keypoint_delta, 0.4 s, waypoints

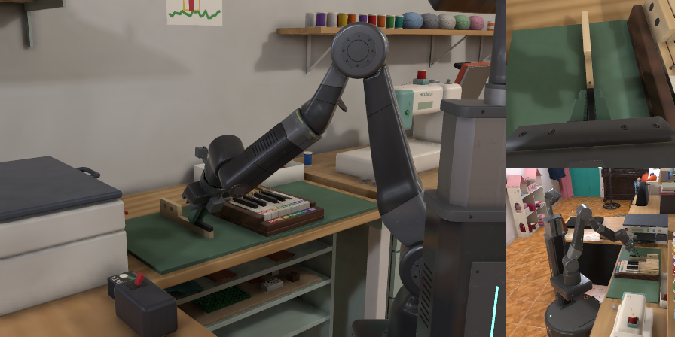R -140 424 1234, -38 79 47, 77 0 63, 12. Base. Camera 469, 0 24 97, 100 0 0

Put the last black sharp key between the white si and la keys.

R501464501508499507490500492 B500500500
